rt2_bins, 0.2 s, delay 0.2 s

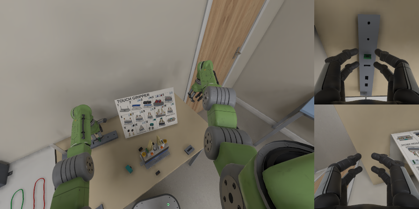R 663 -421 203, 0 0 -100, -1 100 0, 22, tips 18 -19 146, 18 19 147, -18 19 146, -18 -19 146. L 580 287 79, 2 -2 -100, -97 -26 -1, 36, tips 18 26 147, 18 -26 147, -18 -26 146, -18 26 147. Base. Camera 113 -17 821, 66 -14 -74, -21 -98 0

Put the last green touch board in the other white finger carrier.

0 128 128 128 128 128 128 211 128 128 128 128 128 128 128 128 128 128 128 128 128 128 117 128 129 128 219 128 127 129 128 129 129 128 128 129 128 128 128 128 128 128
